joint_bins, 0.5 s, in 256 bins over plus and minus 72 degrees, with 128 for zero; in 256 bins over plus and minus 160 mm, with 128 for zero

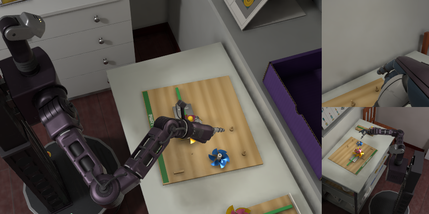R joints 22 85 -14 115 50 -56 111, 520 -392 227, 62 40 -67, 53 -85 -1, 60, tips 13 -10 103, 13 88 104, 5 36 62, -9 34 55, -18 33 50. Torso joints 568. Base. Camera 75 -879 1358, 25 47 -85, 88 -47 -1

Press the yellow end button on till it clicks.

131 128 129 123 134 129 120 191 128 128 128 128 128 128 128 128 128 128 128 128 128 128 128 128 128 128 128
